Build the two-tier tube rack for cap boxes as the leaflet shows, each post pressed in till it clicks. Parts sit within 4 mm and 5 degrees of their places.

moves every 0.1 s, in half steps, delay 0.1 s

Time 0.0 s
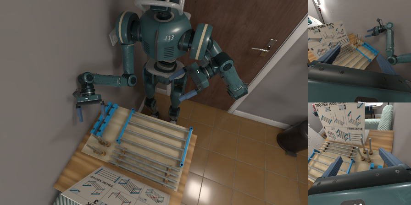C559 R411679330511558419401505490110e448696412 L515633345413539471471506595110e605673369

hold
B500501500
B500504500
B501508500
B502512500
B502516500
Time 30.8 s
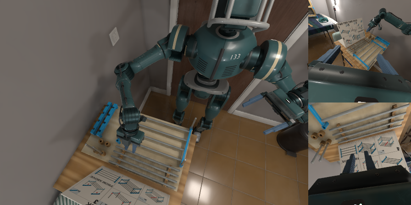C559 R461680292485592464592499460028e453647384 L586633309413539470470506595110e676673334

R396502521500520500500
R395502518502522501500
R398500517500520500500
R397502519500520500500
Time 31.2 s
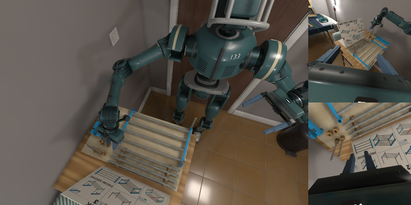C559 R435681297479592468583499444028e451646389 L586633309413539470470506595110e676673334

R399506520502520501500
R421520514502516501500
R455540508500510500500e502504496
R479548503e501510503
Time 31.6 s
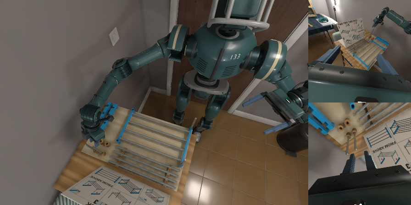C559 R415684300476593471575499434028e451645387 L586633309413539470470506595110e676673334

R493540501
R500528500
hold
hold
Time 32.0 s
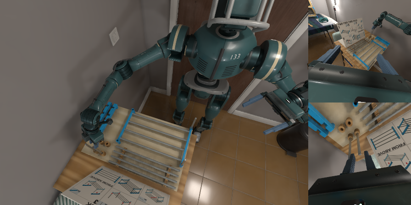C559 R414692301476593471575499433028e452647388 L586633309413539470470506595110e676673334

hold
hold
R495516496
R491532491499502502500
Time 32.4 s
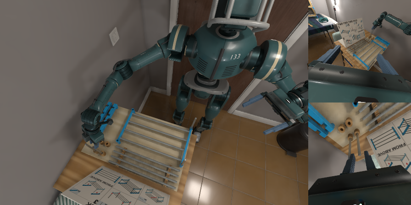C559 R413693300475593471575499433028e452648387 L586633309413539470470506595110e676673334

R490538489
R490534489
R492530490
R493528490
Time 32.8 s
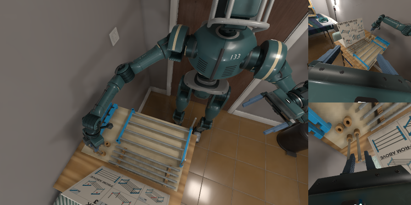C559 R411700298475592471574499433028e454650384 L586633309413539470470506595110e676673334

R494526493
R494522495
R495512496
R499504497
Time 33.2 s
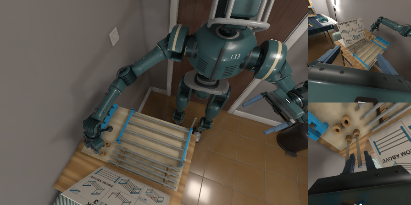C559 R410705297475592471574500433028e456651381 L586633309413539470470506595110e676673334

hold
R499500502500500500472
hold
hold
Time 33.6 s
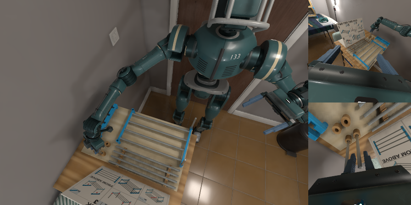C559 R410705297475592471574500433020e456651381 L586633309413539470470506595110e676673334

hold
hold
hold
R500496500
R500480500
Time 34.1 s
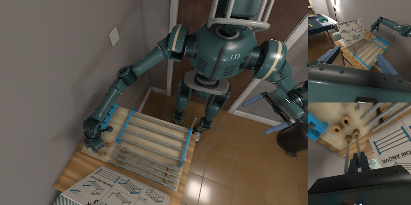C559 R410705297475592471574500433009e456651381 L586633309413539470470506595110e676673334

R500462500
R500452500
R502446501
R503434503
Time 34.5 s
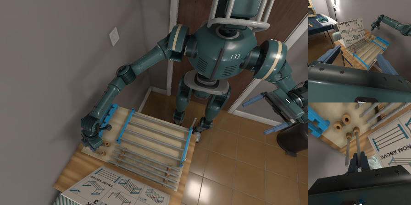C559 R410697297475592471574499433009e455648382 L586633309413539470470506595110e676673334

R506428511
R522446539500504500500e469482548
R538470566500506500500
R549490586503506499500
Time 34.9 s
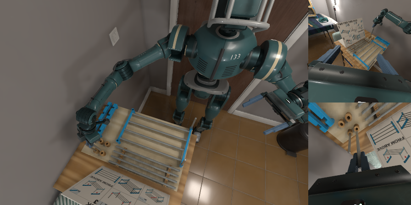C559 R412684300474592471573500432009e451644387 L586633309413539470470506595110e676673334

R556498594501506498500
R559502597501508498500
R559504597501508498500
R556502598503508499500
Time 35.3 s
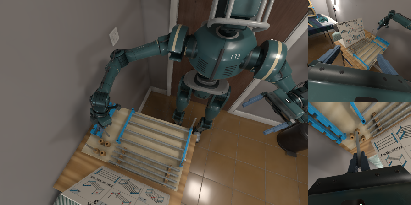C559 R425683323472592473569500428009e444644415 L586633309413539470470506595110e676673334

R556502598503508499500
R557502597501506498500
R559502597501506498500
R559502597501508498500
